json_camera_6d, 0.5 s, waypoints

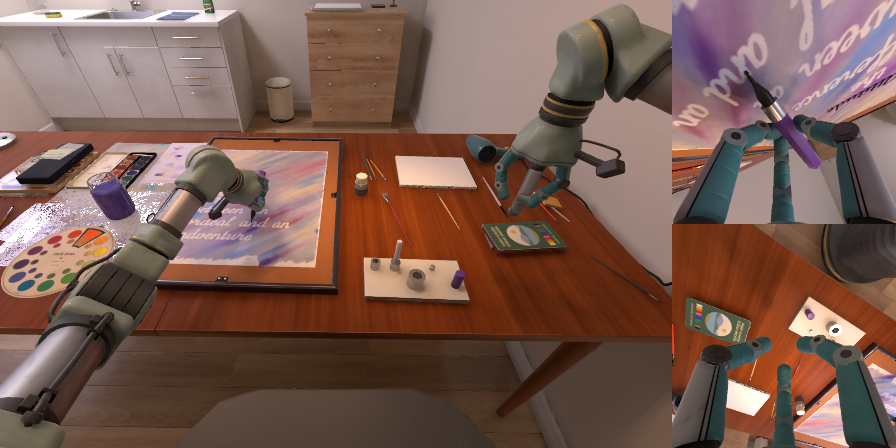R 324 -42 536, 0 74 67, -100 -3 3, 34, tips 0 -25 146, 22 13 147, -22 13 147. L -210 -74 821, 15 14 98, -97 -15 17, 10, tips 0 20 146, 5 -8 143, -7 -8 142. Base. Head 0 42. Camera 1309, 0 -74 -67
{"right": {"position": [0.324, -0.042, 0.536], "rotation": [-0.045, 0.673, -0.738, -0.999, -0.032, 0.032], "gripper": 0.034, "thumb": [0.000, -0.025, 0.146], "index": [0.022, 0.013, 0.147], "middle": [-0.022, 0.013, 0.147]}, "left": {"position": [-0.210, -0.074, 0.821], "rotation": [-0.171, 0.978, -0.117, -0.974, -0.150, 0.167], "gripper": 0.010, "thumb": [0.000, 0.020, 0.146], "index": [0.005, -0.008, 0.143], "middle": [-0.007, -0.008, 0.142]}, "base": [0.000, 0.000, 0.000], "head": [-0.001, 0.732]}

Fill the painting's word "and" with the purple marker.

{"right": {"position": [0.324, -0.042, 0.536], "rotation": [-0.045, 0.673, -0.738, -0.999, -0.033, 0.032], "gripper": 0.034, "thumb": [0.000, -0.025, 0.146], "index": [0.021, 0.013, 0.147], "middle": [-0.021, 0.013, 0.147]}, "left": {"position": [-0.210, -0.073, 0.821], "rotation": [-0.171, 0.978, -0.117, -0.974, -0.150, 0.168], "gripper": 0.000, "thumb": [0.000, -0.002, 0.134], "index": [-0.012, 0.007, 0.129], "middle": [0.008, 0.004, 0.131]}, "base": [0.000, 0.000, 0.000], "head": [-0.001, 0.732]}
